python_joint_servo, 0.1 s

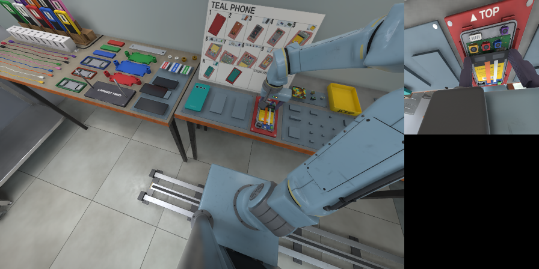R joints 26 18 45 119 -32 57 14, 451 77 853, 1 0 -100, 0 -100 0, 59. Torso joints 342. Base. Camera 0 204 1309, 44 14 -89, 31 -95 0
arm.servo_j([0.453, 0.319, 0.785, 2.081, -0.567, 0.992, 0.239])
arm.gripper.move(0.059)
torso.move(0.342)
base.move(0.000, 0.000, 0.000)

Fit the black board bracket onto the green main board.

arm.servo_j([0.450, 0.321, 0.782, 2.089, -0.568, 0.980, 0.247])
arm.gripper.move(0.051)
